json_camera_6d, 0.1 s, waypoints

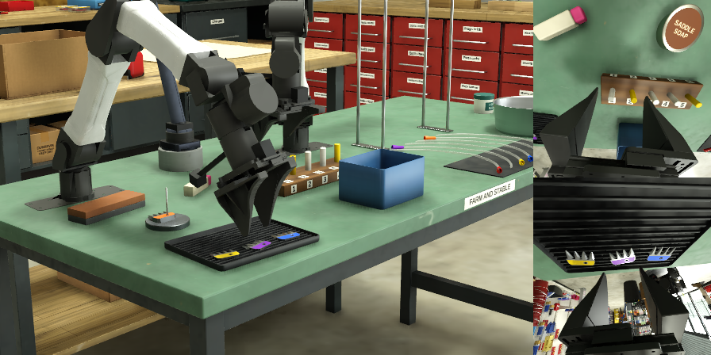R -21 76 1449, 42 90 -6, 58 -22 79, 54. L 10 -87 1819, -1 96 29, 77 -18 62, 75. Camera 490, -1 -97 -26
{"right": {"position": [-0.021, 0.076, 1.449], "rotation": [-0.698, 0.367, 0.616, 0.579, -0.217, 0.786], "gripper": 0.054}, "left": {"position": [0.010, -0.087, 1.819], "rotation": [-0.644, -0.231, 0.730, 0.765, -0.181, 0.618], "gripper": 0.075}}

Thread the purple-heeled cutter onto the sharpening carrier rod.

{"right": {"position": [-0.018, 0.078, 1.447], "rotation": [-0.696, 0.368, 0.617, 0.581, -0.216, 0.784], "gripper": 0.054}, "left": {"position": [0.010, -0.086, 1.819], "rotation": [-0.643, -0.231, 0.730, 0.766, -0.181, 0.617], "gripper": 0.075}}
